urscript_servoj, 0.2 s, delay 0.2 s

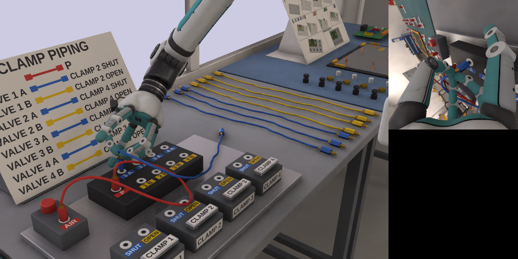R joints -12 64 77 66 60 113, 634 328 95, -13 78 -61, -86 -39 -32, 1, tips 0 -8 133, 89 -29 145, 5 8 133, -6 7 133, -89 -29 145. Torso joints 801. Base. Camera -2 843 558, 57 -69 -45, -77 -64 -1
servoj([-0.2105, 1.1160, 1.3461, 1.1536, 1.0546, 1.9659])
rq_move(253)
set_thumb([0.000, -0.008, 0.133])
set_index([0.089, -0.029, 0.145])
set_middle([0.005, 0.008, 0.133])
set_ring([-0.006, 0.007, 0.133])
set_little([-0.089, -0.029, 0.145])
set_torso([0.801])
set_base([0.000, 0.000, 0.0000])

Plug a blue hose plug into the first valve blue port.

servoj([-0.2101, 1.1211, 1.3348, 1.1314, 1.0493, 1.9745])
rq_move(255)
set_thumb([0.000, -0.004, 0.130])
set_index([0.099, -0.032, 0.140])
set_middle([0.002, 0.003, 0.129])
set_ring([-0.003, 0.003, 0.129])
set_little([-0.098, -0.032, 0.140])
set_base([0.000, 0.000, 0.0005])
